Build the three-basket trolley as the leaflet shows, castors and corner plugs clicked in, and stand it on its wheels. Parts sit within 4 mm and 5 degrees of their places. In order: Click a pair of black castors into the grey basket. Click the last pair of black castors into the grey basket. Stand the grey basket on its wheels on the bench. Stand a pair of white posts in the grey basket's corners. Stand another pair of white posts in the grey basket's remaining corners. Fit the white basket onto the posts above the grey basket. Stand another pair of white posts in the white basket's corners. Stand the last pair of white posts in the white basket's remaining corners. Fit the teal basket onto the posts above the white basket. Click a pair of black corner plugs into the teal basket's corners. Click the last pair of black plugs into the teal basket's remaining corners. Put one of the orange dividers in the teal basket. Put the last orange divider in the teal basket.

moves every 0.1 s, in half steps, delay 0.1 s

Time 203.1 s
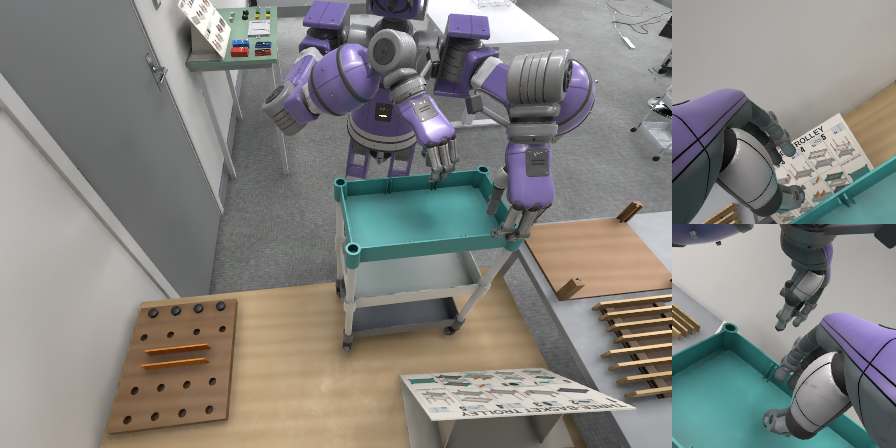C550 R547605373522597491538483409030t515524625i521569625m504569625r488570621e470606424 L567606340499600506493494600030t515476624i524431625m506431625r490460566e613597405

B528477475
B532473471
B537470466
B541467463
B545463459
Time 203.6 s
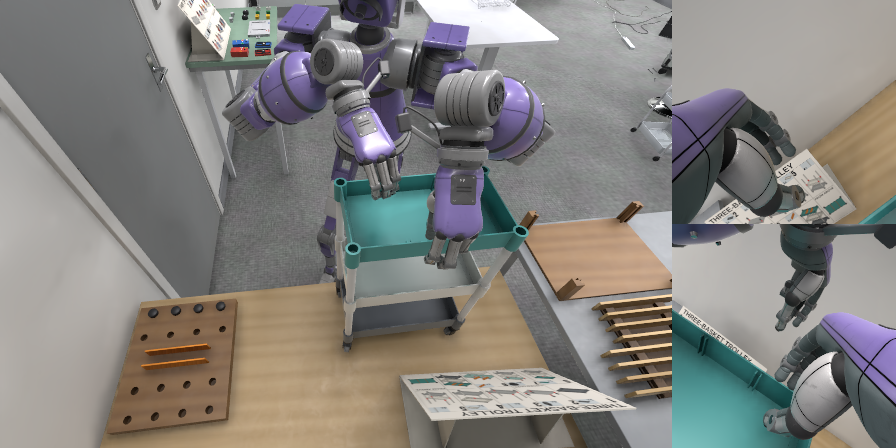C550 R518605361522597489528483406030t515524625i521569625m504569625r488570621e449606419 L534606326499600507503494600030t515476624i524431625m506431625r490460566e589597387

B547461457
B548460456
B551458454
B550458455
B551458454
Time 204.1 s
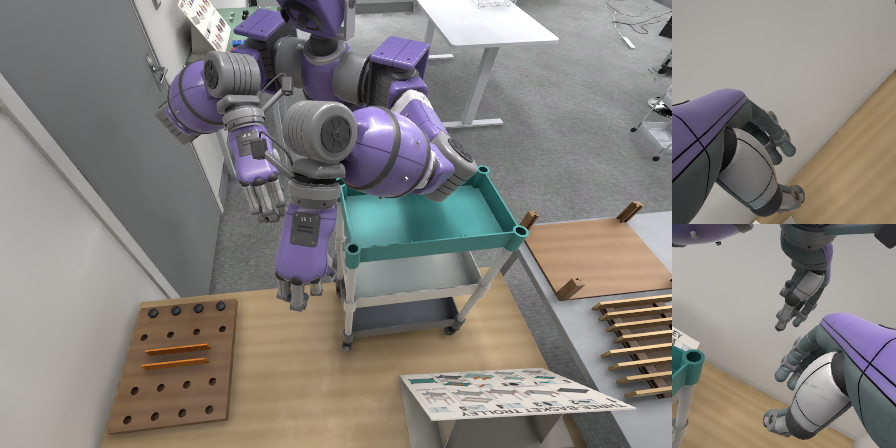C550 R470605347520597486513483402030t515524625i521569625m504569625r488570621e412606416 L481606310501600507519493598030t515476624i524431625m506431625r490460566e546597363

B549459455
B548460456
B544463459
B541466463
B538469466
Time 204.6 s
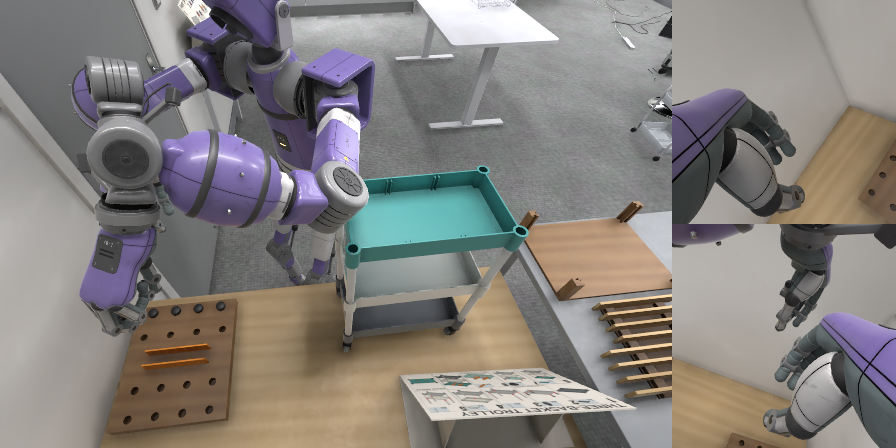C550 R421605341518597483498483401030t515524625i521569625m504569625r488570621e374606419 L426607303502600507534493594030t515476624i524431625m506431625r490460566e498597345

B534473470
B529477474
B523481479
B518486484
B511492490
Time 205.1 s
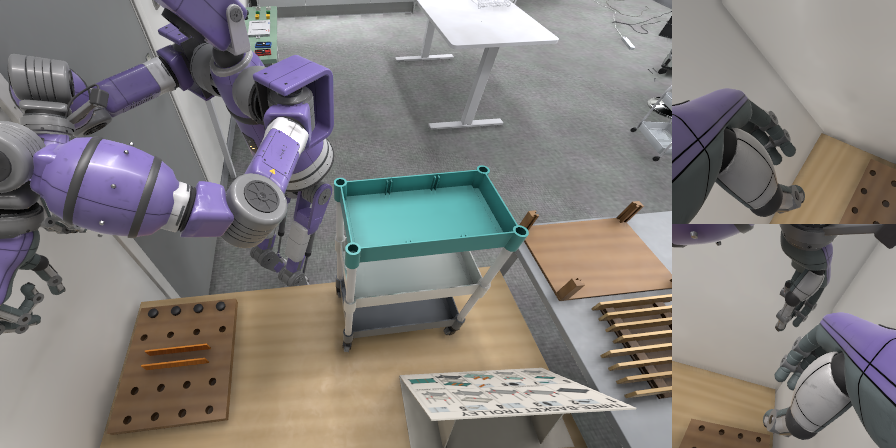C550 R390605341516597481489483402030t515524625i521569625m504569625r488570621e350606423 L392607303503600506543493590030t515476624i524431625m506431625r490460566e465597337

hold
hold
hold
hold
hold
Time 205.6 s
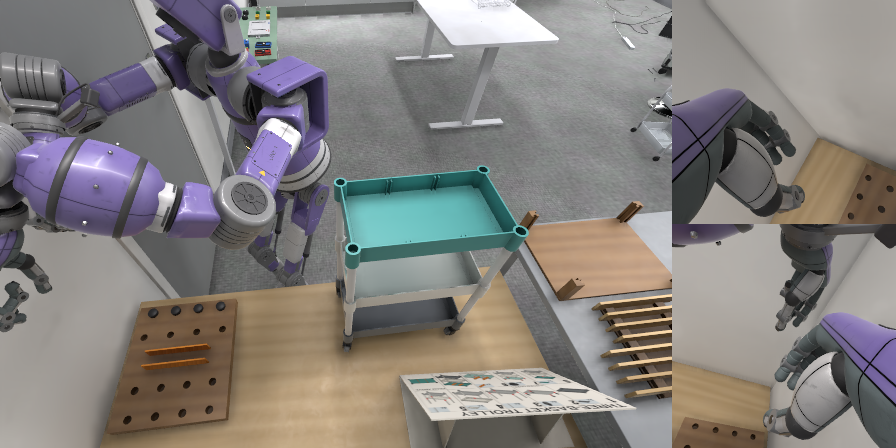C550 R388605342515597481488483402030t515524625i521569625m504569625r488570621e346606424 L389606303502600506544493590030t515476624i524431625m506431625r490460566e460597336

hold
hold
hold
hold
hold
hold
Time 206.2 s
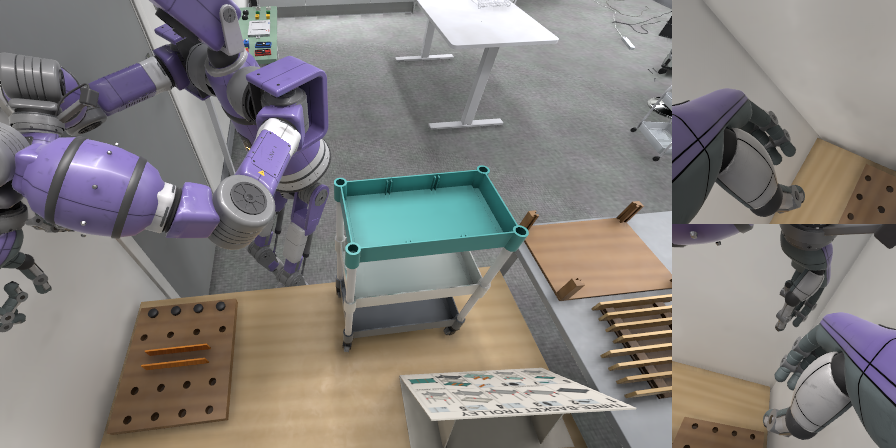C550 R388605342515597481488483402030t515524625i521569625m504569625r488570621e346606424 L388607303502600506544493590030t515476624i524431625m506431625r490460566e460597336

Rt500497501i500505502m500502501r500499500
Rt500487502i501516503m500511502r500491497
Rt500474501i502526501m501523502r501475479
Rt500469498i502526498m502531500r502470457
Rt500476496i502521496m502527498r502481456
Rr501495467
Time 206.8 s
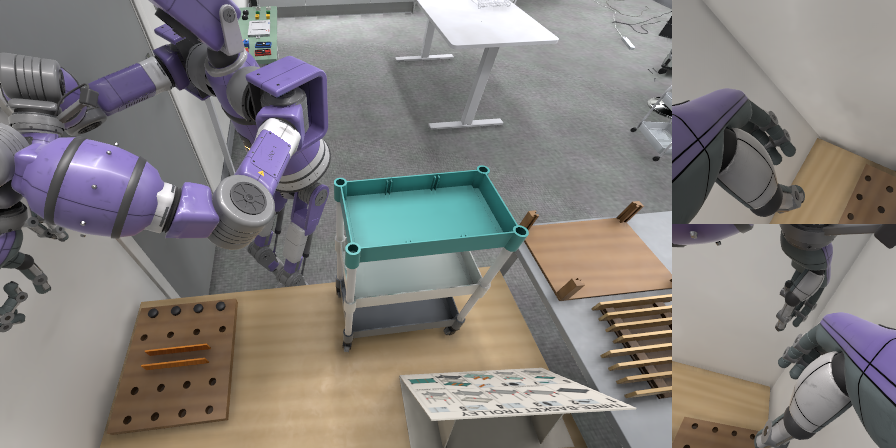C550 R387605342515597481488483402076t515501626i523594627m505590627r489545600e346606424 L388607303502600506544493590030t515476624i524431625m506431625r490460566e460597336

Rr500500488
Rr500500494
Rt500499500r500500497
hold
hold
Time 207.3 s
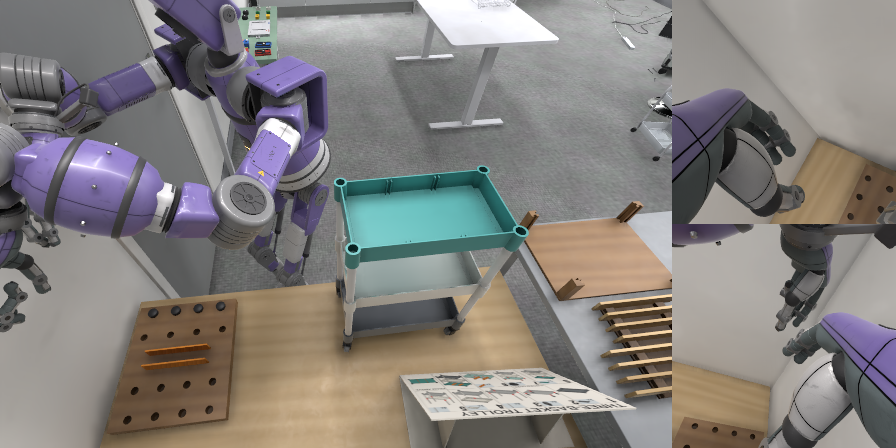C550 R387605342515597481488483402096t515488623i524605624m506606625r490540567e346606424 L388607303502600506544493590030t515476624i524431625m506431625r490460566e460597336

R500546500501498501500t500506502i500496501m500498500 Lt500502500i499497500m500498500
R500590500503496503500t500513501i500489501m500492500 Lt500506500i499494500m500494500
R500616500504496504500t500516501i500485501m500487500
R500616500503496503500t500512500i500487500m500487500
R501616499503496503500t500510500i500488500m500488500
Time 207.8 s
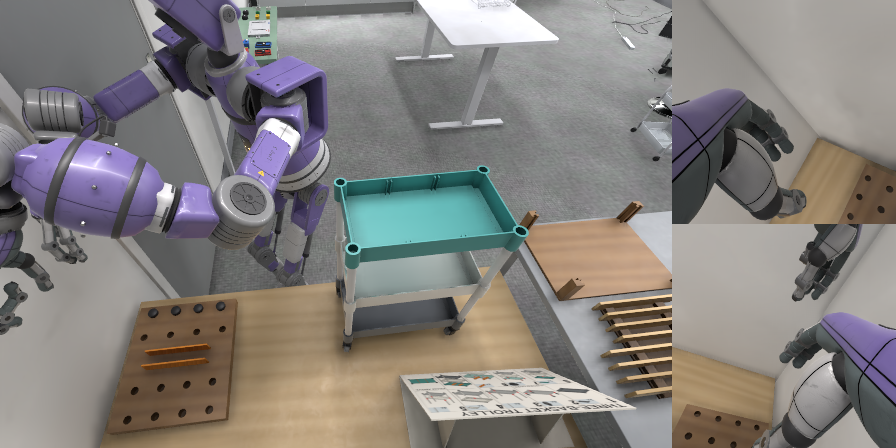C550 R387622342514598484490485402078t515502624i524592625m506597625r490540566e345615427 L388607303502600506544493590040t515481624i523426625m506425625r490460566e460597336

R500612500503494503500t500512500i500488500m500488500
R500616500504494504500t500512500i500488500m500488500e503554524
R500616500504496504500t500510500i500495500m500488500e504550525 L500508503
R500612500502496504500t500503500i500496500m500495500e507548522 L501542520500504500500
R501616499503496503500t500502500i500498500m500495500 L501580538499508501500
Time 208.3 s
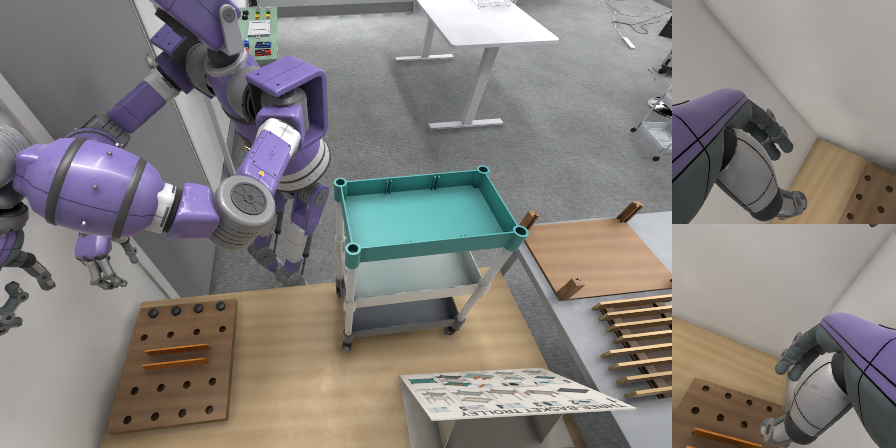C550 R387652342511599487495488401046t515517624i524578625m506578625r490540566e346630433 L388608304502600506544494590041t515482624i523425625m506425625r490460566e460597336

R501614499504496504500t500502500i500497500m500499500 L500602548499510501500
R501610499503496505500t501512498i499493499m500494499r500500498 L500602548499512501500
R500612500502494504500t500502500i500498500m500499500r501500500 L500602548500512500500
R500614500503494503500t500498500i500501500 L501604549500512500500
R500612500503496503500r500500501 L500604551500510500500e533544508
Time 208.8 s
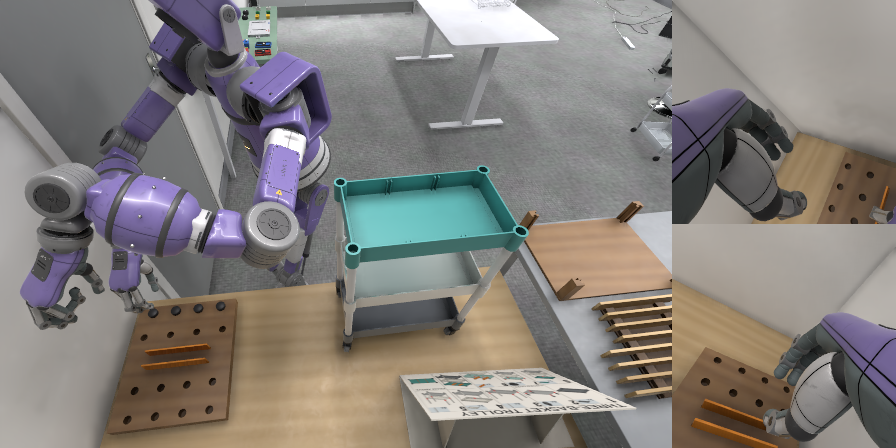C550 R387681342509599491500491400035t515523624i523572625m506574625r490540565e350642438 L388633316502600504552495585041t515482624i523425625m506425625r490460566e469612336

R501612501503496503500 L500604551500510500500
R493612505502496504500e523528507 L501604549499512501500
R485614508503496505500e522524506 L500606551500512503500
R471606514503494505500 L500602548500510503500
R460602524504494504500 L501604549500510500500
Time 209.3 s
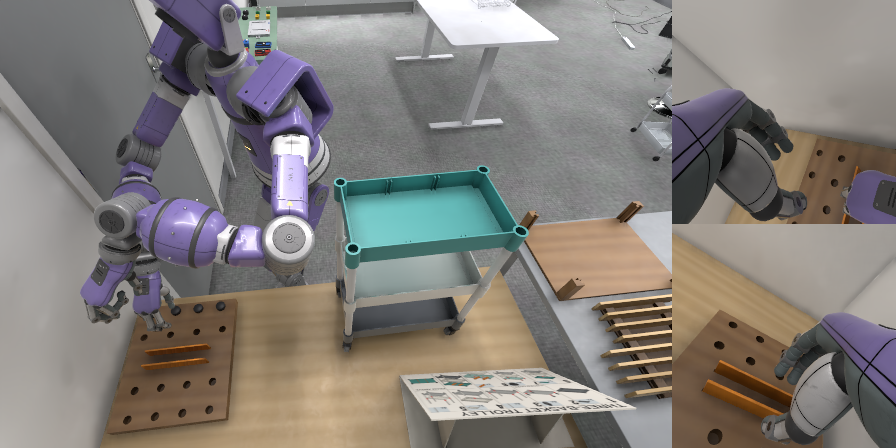C550 R385710343505600494504494400042t515518624i524575625m506575625r490540566e356651439 L388660329501600503561497579041t515482624i523425625m506425625r490460566e477623339

R442588532504494504500 L500602548500512500500
R430576539504496504500 L499604550499512501500
R419560546503496505500 L500604551499512501500
R412548550502494504500 L502604552499512501500e504542522
R405536552503494503500 L500604551499510501500e501540523
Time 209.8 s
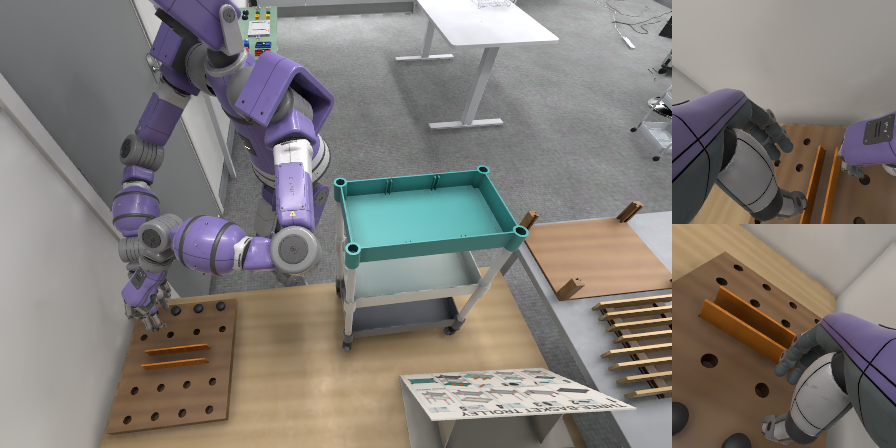C550 R369730352502600498509498400042t515518624i524575625m506575625r490540566e356653444 L389687342501600502568497573041t515482624i523425625m506425625r490460566e480636344

R407526551503496503500 L500606551499510501500
R442512532 L500604548499510501500
R475504513501500501500 L501604549499512501500
L501602549499512501500
R501500499 L501604549499512501500e491544535
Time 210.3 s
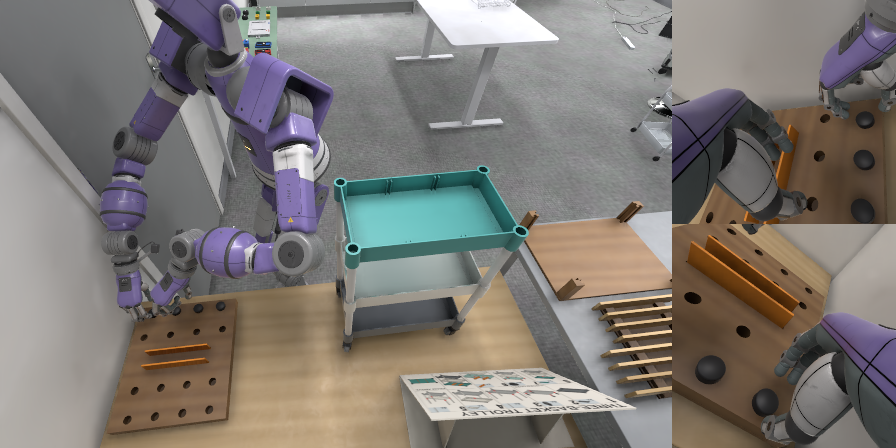C550 R354735361500600500512500401042t515518624i524575625m506575625r490540566e350651450 L389713354501600501575499566041t515482624i523425625m506425625r490460566e479647352

L500604551499510501500e487544536
L500594545499510501500e487540536
L502564531e492528527
L501522511
hold
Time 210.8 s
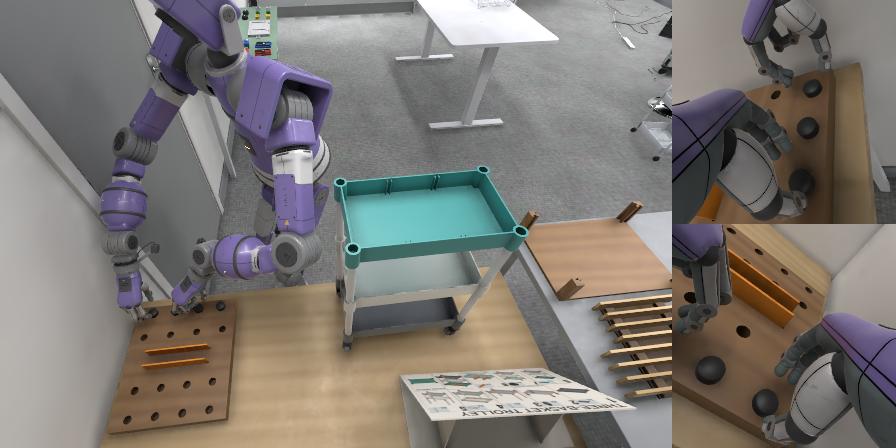C550 R354735361500600500512500401042t515518624i524575625m506575625r490540566e350651450 L389735365500600500580500560041t515482624i523425625m506425625r490460566e476658360

hold
hold
hold
R500514497t500506500i500495500m500495500 L501514496t500494500i500504500m500504500
R500528494 L501528493
R501534496i500495500 L500534494m500504500
